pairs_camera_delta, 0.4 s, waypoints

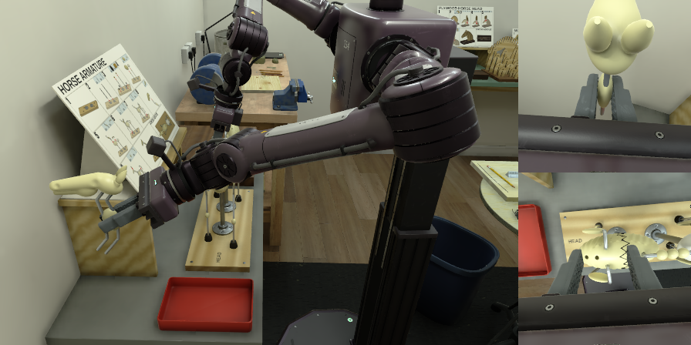R -113 -66 1013, -28 83 48, 1 -49 87, 49. L -261 84 683, -89 46 0, -25 -48 84, 14. Base. Camera 705, 2 -87 -49

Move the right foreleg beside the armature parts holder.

R: position x=-8 y=+20 z=+13 rotation rx=-0.3 ry=+0.7 rz=+0.1 grip=-23 | L: position x=-1 y=+0 z=+0 grip=-14 | base forward=+0 left=+0 turn_left=+0.0
